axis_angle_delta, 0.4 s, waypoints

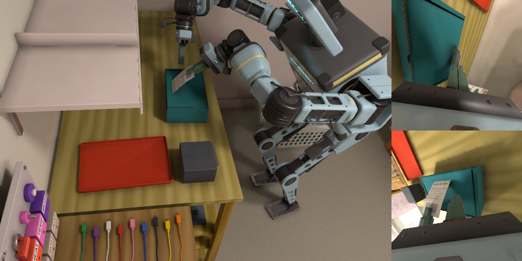R 588 -223 138, 19 46 -87, -17 -85 -49, 0. L 578 -128 157, 74 -20 -64, 62 -16 76, 0. Base. Camera 960 790 936, -28 -60 -74, -94 33 9

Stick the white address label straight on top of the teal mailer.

right position: 3.5 5.2 -1.2; rotation: 0.73 0.69 0.00 0.7; gripper: 0.0
left position: -1.5 0.5 -3.8; gripper: 0.0
base: 0.0 0.0 0.0
